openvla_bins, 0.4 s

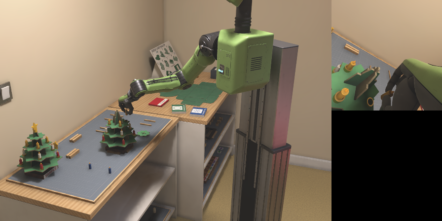R -205 15 1932, 5 81 59, -69 -40 60, 1, tips 18 34 106, 19 57 108, 7 45 65, -10 42 58. Base. Camera 949, -1 -92 -38

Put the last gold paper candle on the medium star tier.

128 128 128 128 128 128 1 128 128 128 128 128 128 128 128 128 128 128 128 128 128 127
